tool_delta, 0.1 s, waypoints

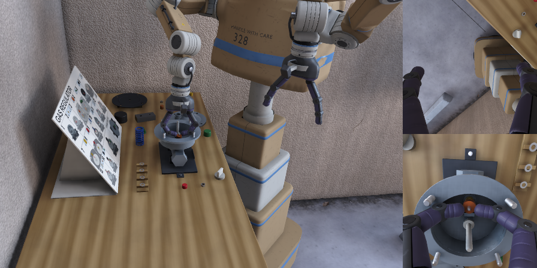R -43 604 1038, 0 99 -11, -99 -2 -16, 12, tips 0 -15 130, 0 13 131. L 257 394 840, 0 100 0, -78 0 62, 126, tips 0 75 146, 0 -74 147. Base. Camera 714, 3 49 87, 100 -5 0

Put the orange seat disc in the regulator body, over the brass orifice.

R499501499500500500488t500504498i500494497 L500500500500500500500 B500499501
